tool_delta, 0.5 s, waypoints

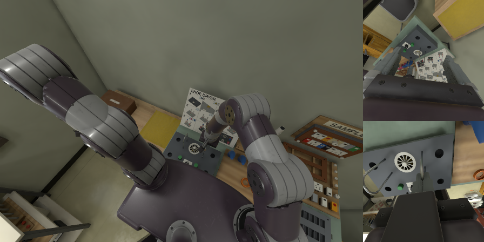R 146 783 316, 0 100 1, 89 0 -45, 5. L -295 616 308, 44 90 6, -14 1 99, 94. Base. Camera 969, 0 85 53, 100 0 0

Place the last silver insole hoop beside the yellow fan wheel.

R500500513500500500495 L500500500
